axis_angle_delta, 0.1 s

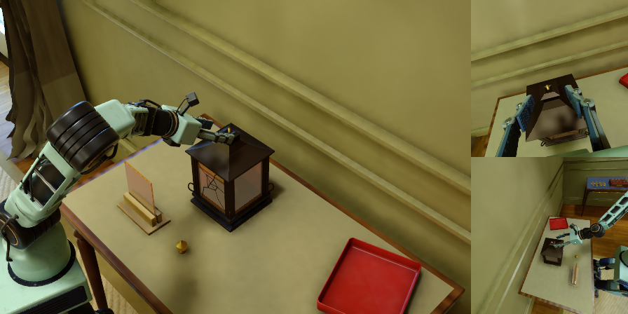R 544 113 302, 78 19 -59, 24 -97 -1, 70. Base. Camera 0 -965 1285, 36 65 -66, 87 -50 -2

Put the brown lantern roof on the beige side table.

position: 1.9 0.5 -1.6; rotation: -0.04 -1.00 -0.07 0.2
